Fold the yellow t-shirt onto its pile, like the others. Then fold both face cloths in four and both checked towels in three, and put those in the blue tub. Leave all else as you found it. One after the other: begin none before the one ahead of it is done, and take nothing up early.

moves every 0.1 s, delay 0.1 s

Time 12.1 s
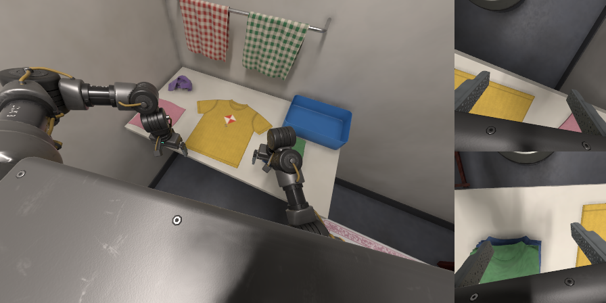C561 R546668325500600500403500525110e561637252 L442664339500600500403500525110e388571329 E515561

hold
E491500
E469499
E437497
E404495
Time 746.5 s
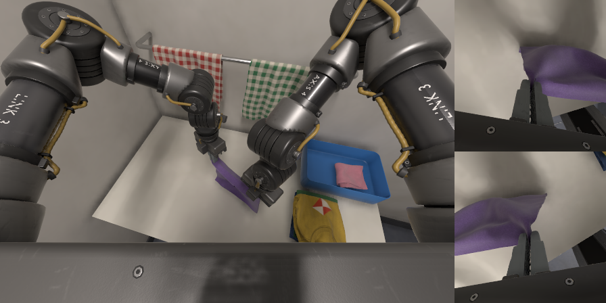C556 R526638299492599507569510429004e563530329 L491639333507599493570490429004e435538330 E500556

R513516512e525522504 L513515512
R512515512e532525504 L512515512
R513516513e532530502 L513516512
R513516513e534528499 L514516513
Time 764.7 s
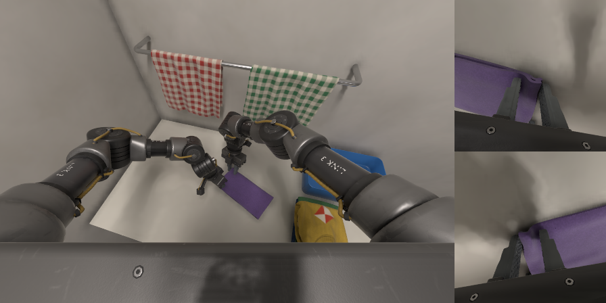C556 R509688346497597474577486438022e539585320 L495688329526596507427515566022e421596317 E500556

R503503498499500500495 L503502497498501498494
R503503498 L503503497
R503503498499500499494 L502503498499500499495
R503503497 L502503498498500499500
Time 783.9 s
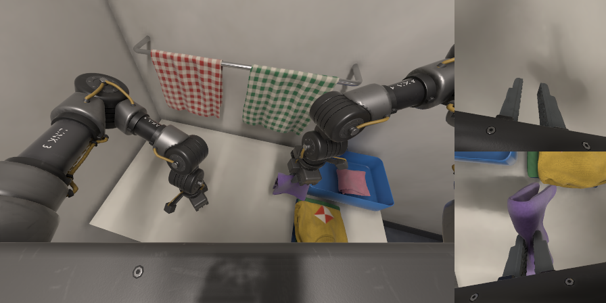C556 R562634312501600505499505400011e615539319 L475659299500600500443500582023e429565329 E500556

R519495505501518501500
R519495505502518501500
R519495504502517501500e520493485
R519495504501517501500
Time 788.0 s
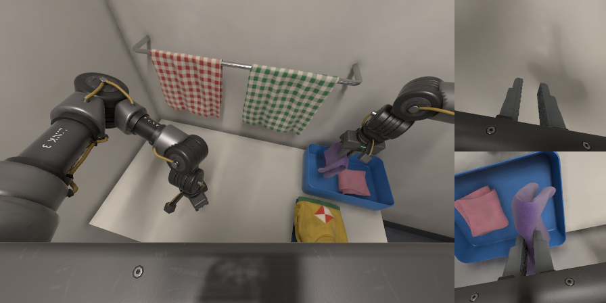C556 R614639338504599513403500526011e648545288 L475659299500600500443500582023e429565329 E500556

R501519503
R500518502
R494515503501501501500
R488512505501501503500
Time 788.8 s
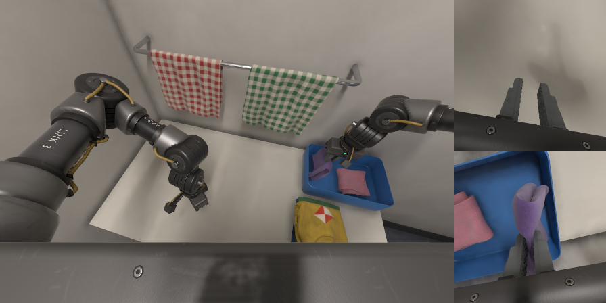C556 R606653342498599514404495527011e643552294 L475659299500600500443500582023e429566329 E500556

R499516500502501506500
R507520497502500507500
R510520497502500507500
R511518497502500506500
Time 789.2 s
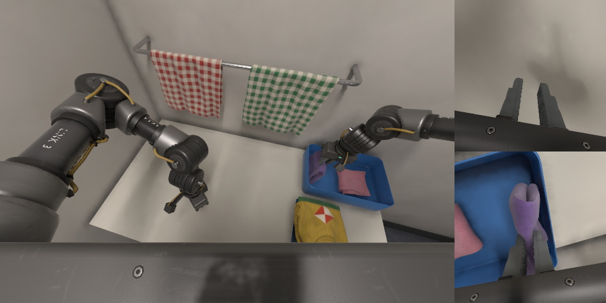C556 R607661342491598517405486527011e646557290 L475659299500600500443500582023e429565329 E500556

R512517497502500506500
R513517496501501505500
R514516495500500504500
R514516496500500504500
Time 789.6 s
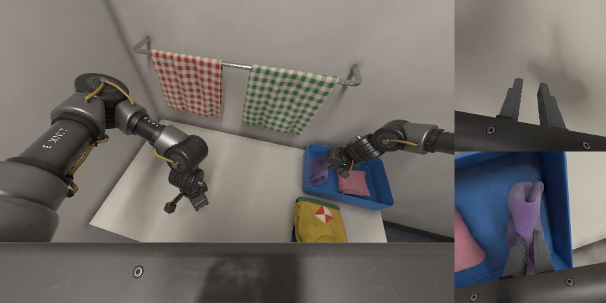C556 R612668340484597518406479527011e648562286 L475659299500600500443500582023e429565329 E500556

R515516496
R515516496501500503500e501505497
R515515495e501505497
R514514496500500502500
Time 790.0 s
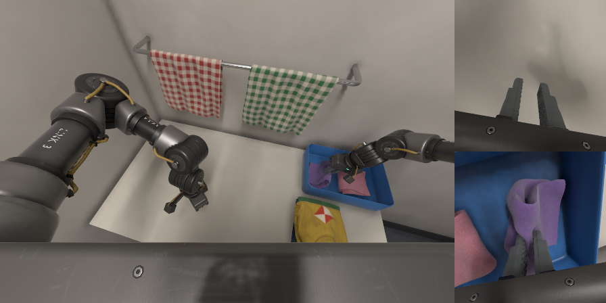C556 R619676339480596518407475526011e648564284 L475659299500600500443500582023e429566329 E500556

R514513495
R512512496499500501500
R510509497
R507506498500500501500
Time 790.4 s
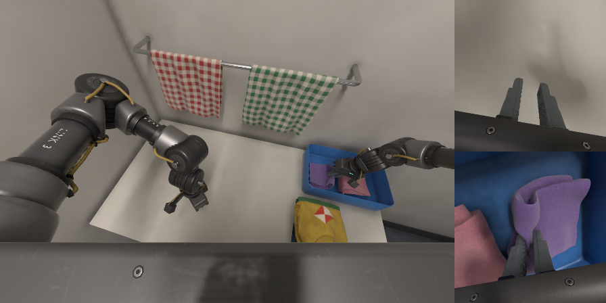C556 R624681337479596517407475526011e648567284 L475659299500600500443500582023e429566329 E500556

R504503499
hold
hold
R500499499500499501529
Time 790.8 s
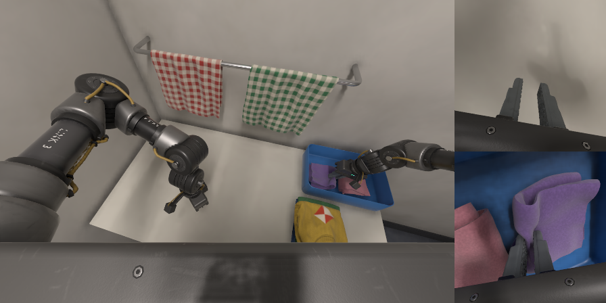C556 R626682337478596517407474526011e648568284 L475659299500600500443500582023e429566329 E500556

R502498499
R503498499
R502498499
R502498500
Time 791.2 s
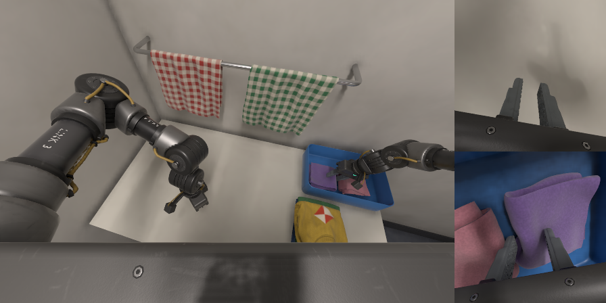C556 R627682336477596517407474525040e648567283 L475659299500600500443500582023e429566329 E500556

R502497500
R503497499
R503498499
R502498499
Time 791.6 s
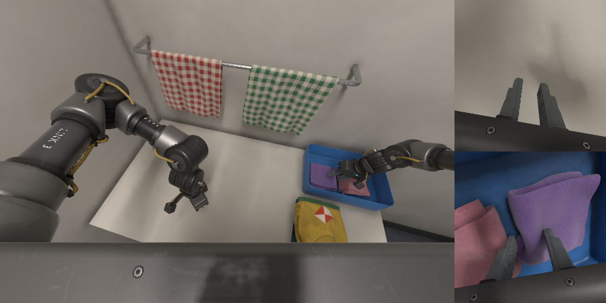C556 R628681336477596517407474525040e649567282 L475659299500600500443500582023e429566329 E500556

R502498499
hold
hold
hold
R501495499500500499500
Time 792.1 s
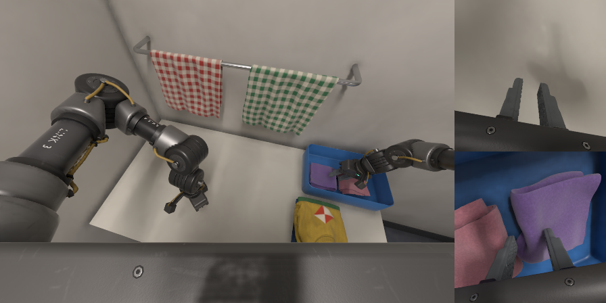C556 R629680336477596517407474525040e649566282 L475659299500600500443500582023e429566329 E500556

R502490499
R503484499499500498500
R503480499499500497500
R501476500500499497500
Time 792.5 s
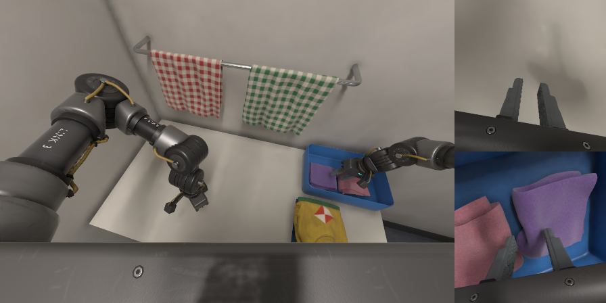C556 R629675335480597516406476526040e651563280 L475659299500600500443500582023e429566329 E500556

R500475499500498496497
R497475499500497495500
R495475498500496495500e503484497
R491475498500496495500
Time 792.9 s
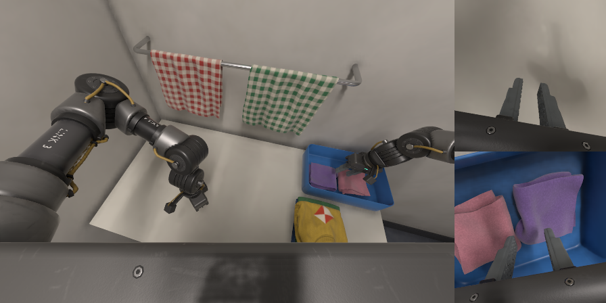C556 R629664335485598516404482522036e653556277 L475659299500600500443500582023e429566329 E500556

R489477498499496495500
R486477497499495495500
R483478496500495495497
R482480496500496495500
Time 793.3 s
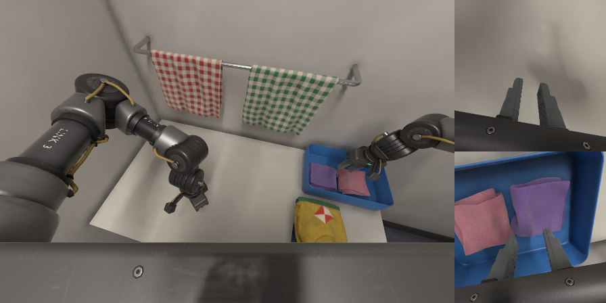C556 R624654334492598515402489516033e654552277 L475659299500600500443500582023e429566329 E500556

R483482497500496495500
R485486497500497497500
R489491498500498498500
R494496499
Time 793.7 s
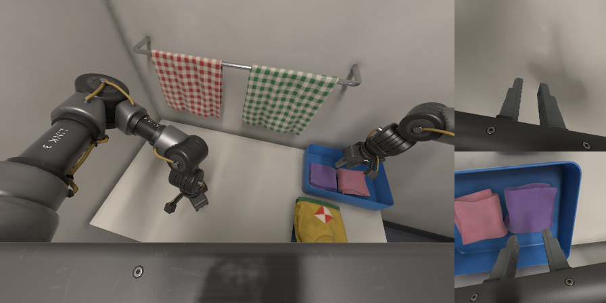C556 R617647332497599516401495511034e653549279 L475659299500600500443500582023e429566329 E500556

hold
hold
hold
R498496498500498499500 L502494504501502500500
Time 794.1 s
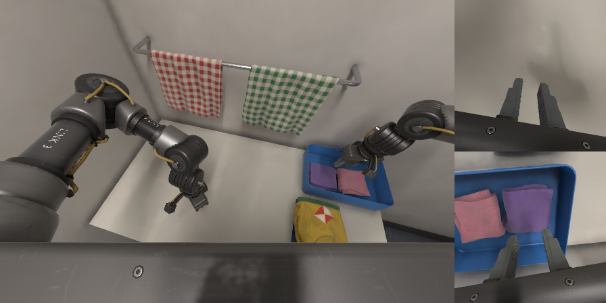C556 R616647332497599516401496510034e652549280 L475659299500600500443500582023e429566329 E500556

R496491497500495499500 L504488508501504500503
R494485496501493498500 L507481513502506500500e506477504
R493481495501491497503e500489499 L509476516503507500505e511464505
R491477495501490497500e499487500 L512470519503509500500e511458503
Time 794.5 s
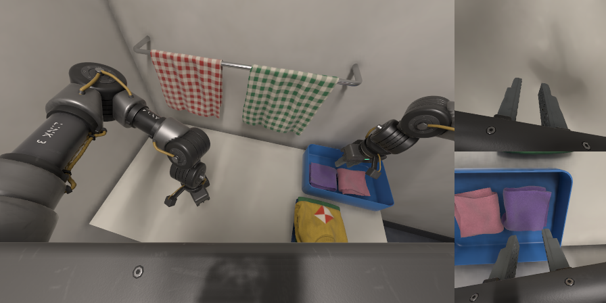C556 R614640330499599516400499500034e653546279 L478651304500600503450497586028e432555330 E500556

R489475494501489497500e500487499 L513467521503509500500e508462501
R488474495501488496500 L513466522504510499500e504465499
R488473496501487496500 L513466522504510499504
R487473497501488496500 L513466521504510499500
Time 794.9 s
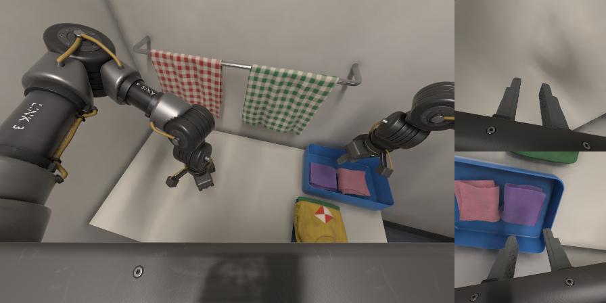C556 R609629328501598518402504482037e652540279 L483637313502600508463493593032e434540330 E500556

R487473497501488497500 L513466520504510500500
R488472499502487496503 L514466520504509500500
R488471500502487495504 L515465519505509500505
R487469500501487495500e489472509 L515463517505509500500
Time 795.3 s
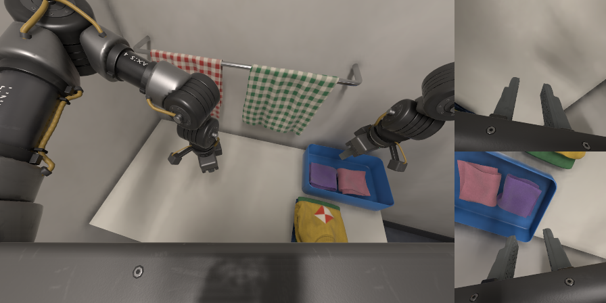C556 R604617328503598522407511464041e650534281 L489621322503599514477487596037e435527328 E500556

R485467501501486495500e487466508 L514462516505508501500e508467491
R484465501502485494500e485463507 L514461515505508501500e511456485
R484465501502485494503e484463506 L515460515505508501505e510456483
R485463502502486494500e482461503 L516458514506508501500e507465484
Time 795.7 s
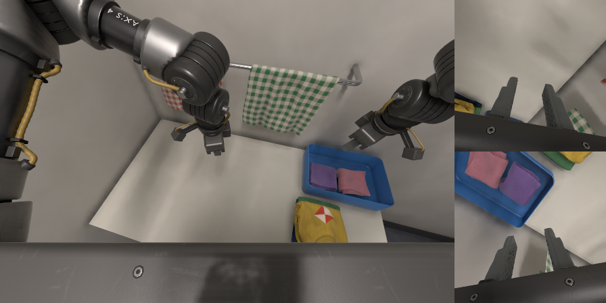C556 R597602328506596526419520445044e644519284 L496605329504598521489479597042e439510322 E500556

R484464502501486494500e482463501 L516459514505508500500e505472486
R483465503501485494500e483468500 L515461515505508500500
R483465504502485494504e483469498 L515463515505508501505
R484468503502486494500e483471497 L516466516505508501500
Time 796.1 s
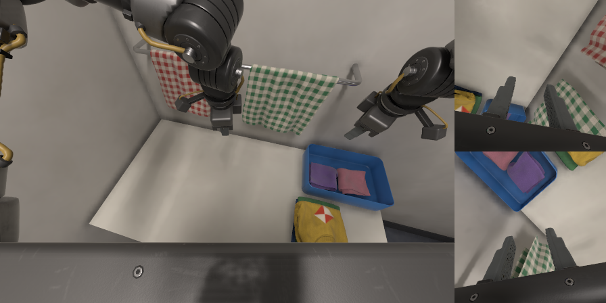C556 R590586329509595530435529430048e637503284 L503587335506596528502472596047e442498316 E500556

R484471503502486495500e484474496 L516468517506508501500
R485474503501486495500e483475495 L515472518506508501500
R486476504502486494503e482475494 L515475521505508501504
R487481507503488494500e484480497 L515480524505507500500
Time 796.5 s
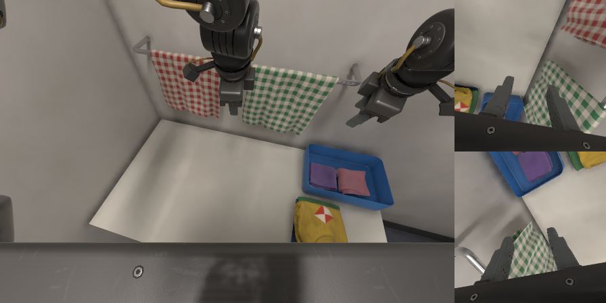C556 R584574331510593535454536419051e629492282 L509575343508594534514465593051e445493312 E500556

R488484511503491495500 L515483526505505500500
R491486519503493496500 L515486530505503500500
R495487528503494497503 L517487534506503500503
R498488537504495497500 L518488537506503499500
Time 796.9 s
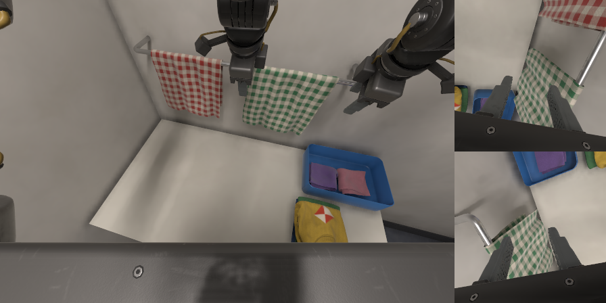C556 R580568339512591540466542416054e624488284 L516568356510591541520458589054e452492311 E500556

R500490542504495496500e488500514 L518490538505503499500
R500492542504495496500e487500514 L516492538505502500500
R501494539504496497500e490502513 L513494535505502500500
R501495532503497498500 L510496527504502500500
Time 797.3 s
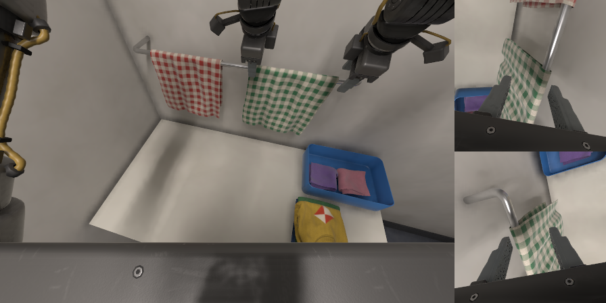C556 R580564356513588546475548416054e618489290 L523564372512588546523452585054e461496311 E500556

R501497522502498498500 L508498519503501499500
R501499511502498499500 L504499510
L501499503
hold
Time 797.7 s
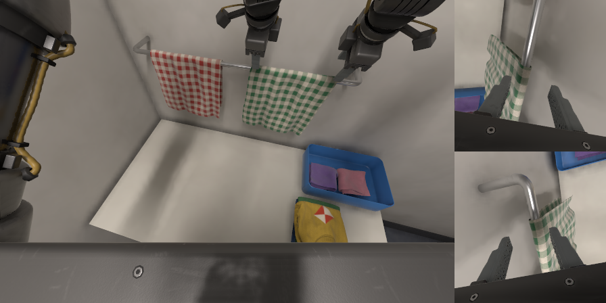C556 R580564362514587548478550416054e617490292 L525564377513587548523450584054e464498311 E500556

hold
hold
hold
R498503499499501500500 L500504499499500501500
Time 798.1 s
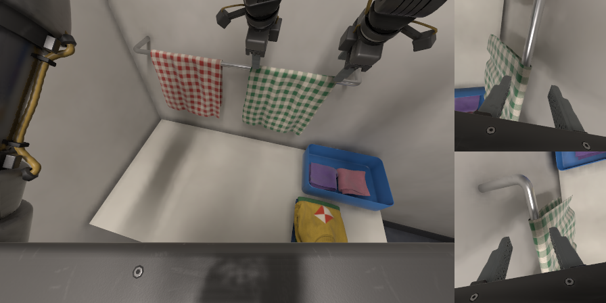C556 R580564362513587548478550416054e617490292 L525564377513587548523450583054e464498311 E500556

R497506498497501501500 L500508497497500501500
R496511497496500502500 L500512496496500501500
R496514498495500502500 L500514497495500501500
R498517500496500501500 L500517499496500501500
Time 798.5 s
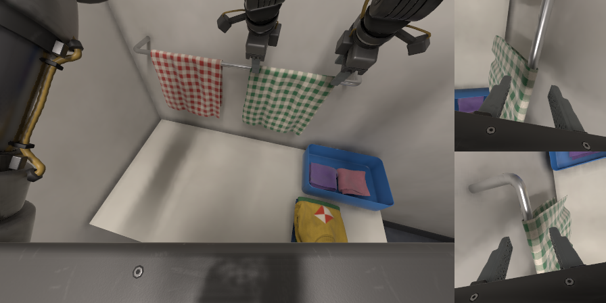C556 R579568361512589543476545414054e616492295 L525568376512589543524455586054e465500313 E500556

R499518502497500501500 L500519501497500501500
R500518504 L501518503
R502516505 L501516505
R502512505 L501512505
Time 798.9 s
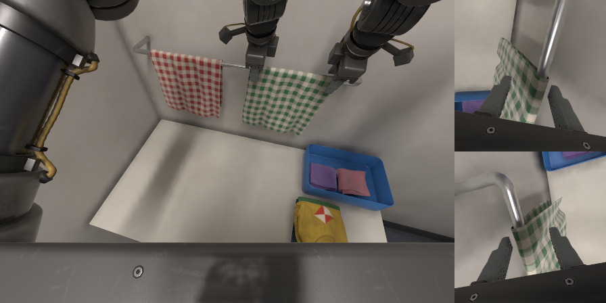C556 R579576363511591541476542413054e616496298 L526576377511591541524458587054e467505315 E500556

R501508504 L501508504
R500504502 L501504502
hold
L500499500
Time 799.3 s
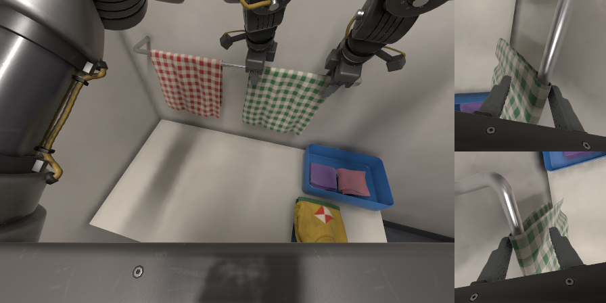C556 R579578364511591541476542413054e616497299 L526578379511591541524458587054e467507315 E500556

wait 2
L500500499
R500500499
L499500499
R499500499 L499500499
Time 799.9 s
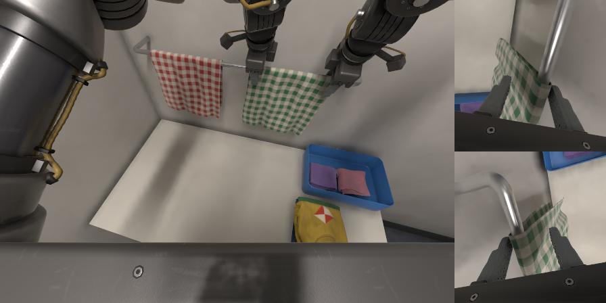C556 R579578364511591541476542413054e617497299 L526578379511591541524458587054e467507315 E500556

R499501498 L499501498
hold
hold
R500501499 L500501499
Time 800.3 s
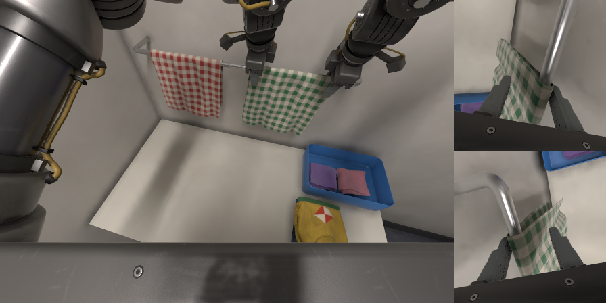C556 R579578363511591541476542413054e617497299 L526579378511590541524457587054e467507316 E500556

R500504500 L500504500
R500507502 L500507501
R500508503 L500508503
R501509503 L501509503
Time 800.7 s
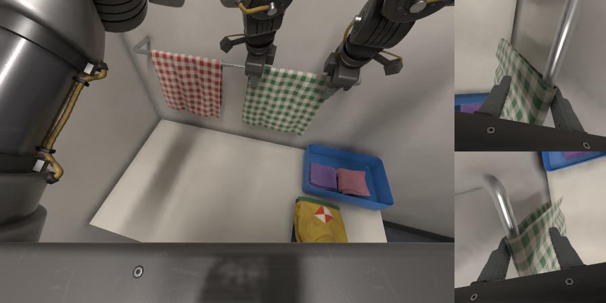C556 R579581364511591541476542413054e617499301 L526581379511591541524458587054e467508317 E500556

R501509502 L501509503
R501508502 L501508502
R500508502 L501507502
R500508502 L500508502
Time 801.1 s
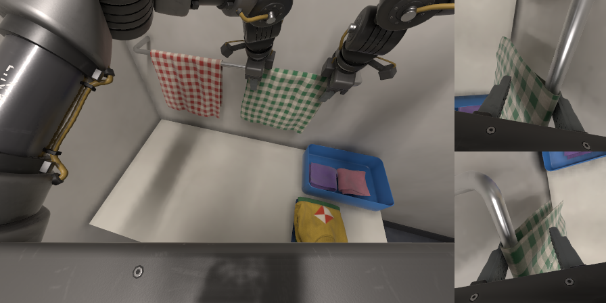C556 R579585365511591541475542413054e617501302 L526585380511591541524458587054e468511317 E500556

R500508502 L500509502
R501508502 L500508502
R501508502 L501508502
R501508502 L501508502
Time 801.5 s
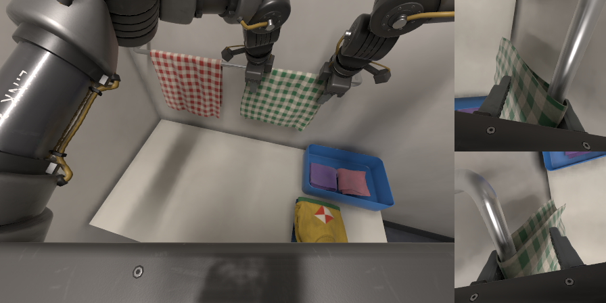C556 R580588367511591541476542413054e617503303 L527588381511591541524458587054e469514318 E500556

R501508502 L501508502
R500507502 L500507502
R500505500 L500504501
hold
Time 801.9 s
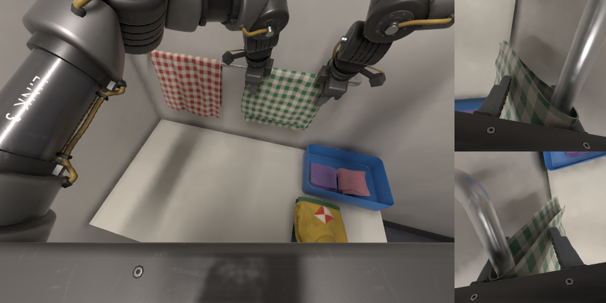C556 R580591368511591541476542413054e617505305 L527591383511591541524458587054e470516319 E500556

hold
hold
hold
hold
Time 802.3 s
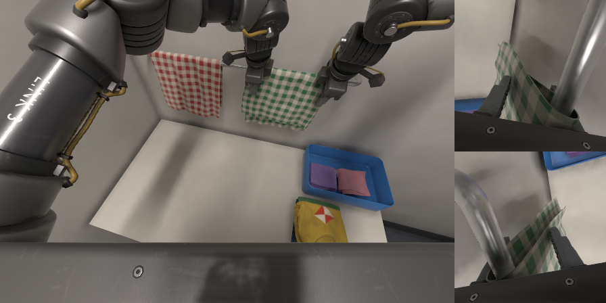C556 R580591368511591540476542413054e617505305 L527591383511591541524458587054e470516319 E500556

hold
hold
hold
hold
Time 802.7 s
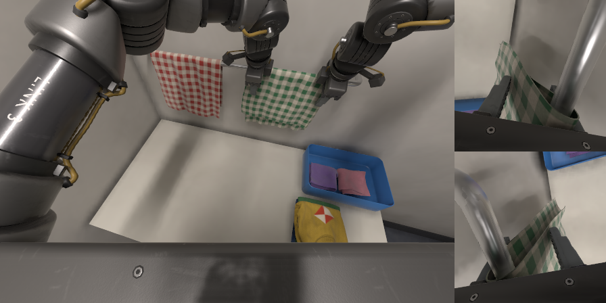C556 R580591368511591540476542413054e617505305 L527591383511591541524458587054e470516319 E500556

hold
hold
hold
R500501498
R500502499501500500497 L499500498500500500497
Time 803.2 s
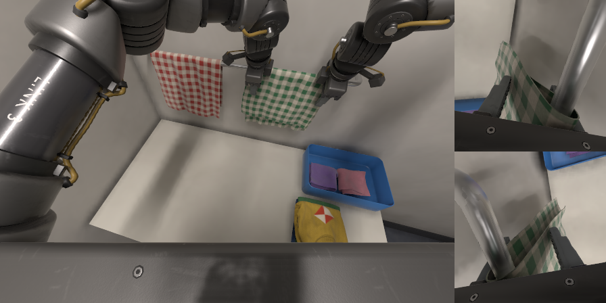C556 R580591368511591540476542413054e617506305 L527591383511591541524458587054e470516319 E500556

R501502500 L500499499500500500508
R501501501500500499492 L500499500501499500492
R501498503500500499504 L501498502
R501496505501500500490 L501496505501500500490
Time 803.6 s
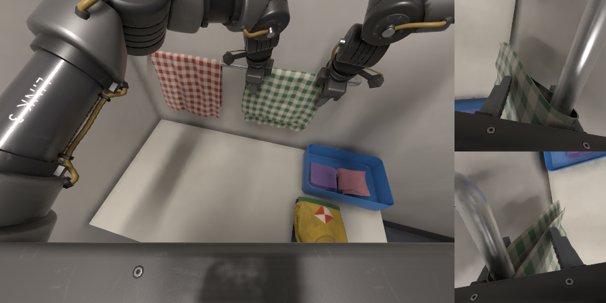C556 R581592369512591541476542413054e616506306 L527591383511591541524458587050e471517319 E500556

R501496506 L501496507
R502496506500500500500e500503501 L502496507500500499494
R502496506500500500489e500504502 L502496506
R501497505500500500489 L501497505500500500497
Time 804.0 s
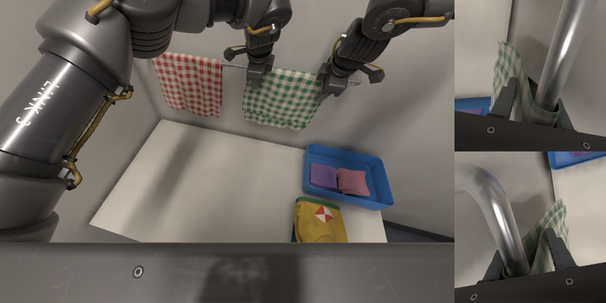C556 R582590372512591541476543413036e617507306 L528589386511591541524458587036e473517318 E500556

R501498504 L501498504
R501499502 L501499503
R500499501 L500499502
hold
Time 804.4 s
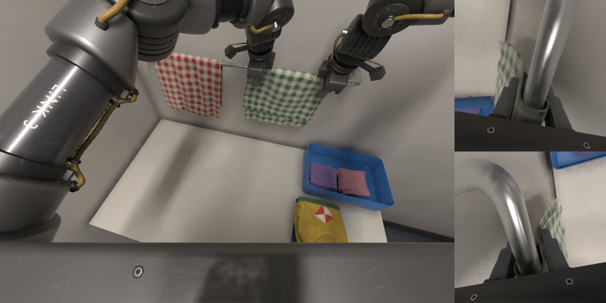C556 R582589373511591541476542413033e617507306 L529589388511591541524458587033e475518317 E500556

hold
hold
R500500500
hold
